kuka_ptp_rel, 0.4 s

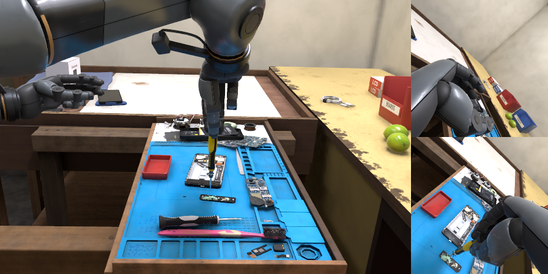R joints 69 49 -48 64 100 -71 -44, 714 -199 140, 3 0 -100, 40 92 2, 3, tips 17 35 123, 24 57 124, 6 54 125, -14 43 56. L joints 121 15 -127 114 -145 100 60, 549 22 160, 89 -45 -2, -45 -89 -5, 43, tips 17 -17 124, 26 -76 125, 6 -76 125, -13 -40 67. Torso joints 496. Camera 451 -746 353, 39 85 -36, 91 -40 3

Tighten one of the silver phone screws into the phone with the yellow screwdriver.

R: PTP_REL {A1 4.28, A2 -6.21, A3 1.27, A4 -14.09, A5 2.31, A6 -7.40, A7 -14.74}
R: GRIP(0.0)
L: PTP_REL {A1 0.03, A2 -0.01, A3 0.03, A4 0.05, A5 0.03, A6 0.06, A7 0.01}
